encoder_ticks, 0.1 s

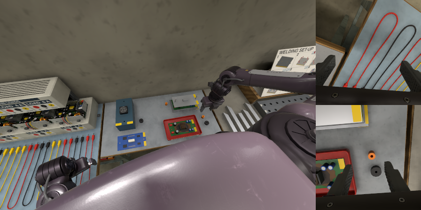R joints 84 89 -116 105 -59 -8 -63, 332 -458 107, 0 0 -100, -23 -97 0, 53. L joints -40 11 2 137 11 -92 5, 278 289 132, 10 15 -98, -18 97 13, 110. Torso joints 869. Base. Camera 115 -29 746, 49 -21 -85, -39 -92 0
3002,3055,733,3238,1376,1957,1335,53,1595,2175,2070,3610,2175,1000,2105,110,869,0,0,2048

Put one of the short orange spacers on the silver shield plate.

2964,3041,712,3213,1437,1956,1320,53,1597,2175,2070,3608,2174,999,2105,110,869,0,0,2048
